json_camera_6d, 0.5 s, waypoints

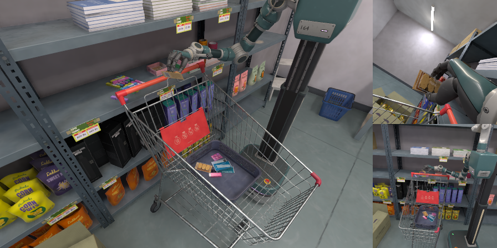R -58 -237 839, -41 90 -17, -35 -32 -88, 42, tips 15 16 125, 24 72 126, 6 74 125, -10 43 56, -22 41 51. Camera 1495, -1 -76 -65
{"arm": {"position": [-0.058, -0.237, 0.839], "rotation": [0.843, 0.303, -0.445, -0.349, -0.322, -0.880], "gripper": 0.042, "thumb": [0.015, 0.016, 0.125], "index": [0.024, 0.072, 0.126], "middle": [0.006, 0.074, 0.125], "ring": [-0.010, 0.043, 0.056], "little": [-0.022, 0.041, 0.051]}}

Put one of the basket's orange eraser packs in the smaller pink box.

{"arm": {"position": [-0.135, -0.348, 0.978], "rotation": [0.473, 0.619, -0.627, -0.463, -0.431, -0.774], "gripper": 0.028, "thumb": [0.016, 0.032, 0.122], "index": [0.023, 0.065, 0.124], "middle": [0.006, 0.066, 0.123], "ring": [-0.010, 0.043, 0.056], "little": [-0.021, 0.041, 0.052]}}
